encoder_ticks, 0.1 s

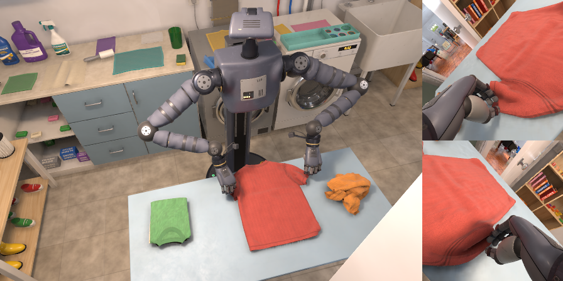R joints 40 64 -79 131 17 -60 66, 395 -196 38, -1 0 -100, 96 26 -1, 7, tips 14 36 124, 21 58 126, 4 58 125, -13 59 122, -28 61 109. L joints 43 64 -82 130 17 -57 66, 400 198 36, 0 0 -100, -96 29 0, 8, tips 15 -36 125, 21 -58 125, 4 -59 125, -13 -58 122, -28 -61 109. Torso joints 731. Base. Camera 1116 -384 1237, -65 11 -75, 23 97 -6
2500,2774,1147,3537,2237,1369,2804,7,14,36,124,21,58,126,4,58,125,-13,59,122,-28,61,109,2532,2781,1115,3525,2245,1398,2796,8,15,-36,125,21,-58,125,4,-59,125,-13,-58,122,-28,-61,109,731,0,0,2048

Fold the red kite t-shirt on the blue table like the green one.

2503,2766,1120,3517,2204,1383,2831,8,15,35,125,21,58,126,4,58,125,-13,59,122,-27,61,109,2515,2773,1114,3504,2219,1412,2812,8,15,-36,125,21,-59,126,4,-59,125,-13,-59,122,-28,-61,109,731,0,0,2048
